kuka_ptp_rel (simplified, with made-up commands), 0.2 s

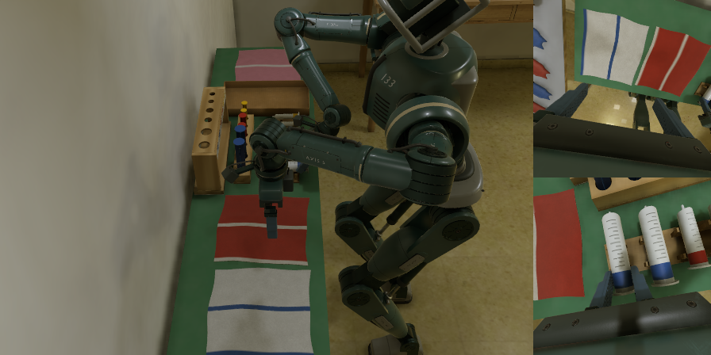R joints 94 12 -129 131 -139 78 -46, 329 -56 50, 49 1 -87, 1 -100 0, 30. L joints -20 120 26 108 118 -85 28, 394 367 301, 0 0 -100, 0 -100 0, 110. Torso joints 346. Base. Camera 346 1184 1195, 5 -72 -69, -100 -3 -4

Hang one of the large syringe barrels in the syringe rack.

R: PTP_REL {A1 3.64, A2 1.45, A3 2.34, A4 2.56, A5 3.45, A6 -0.21, A7 -0.94}
R: GRIP(25.4)
L: PTP_REL {A1 -0.06, A2 0.07, A3 0.03, A4 0.02, A5 0.01, A6 0.05, A7 0.05}
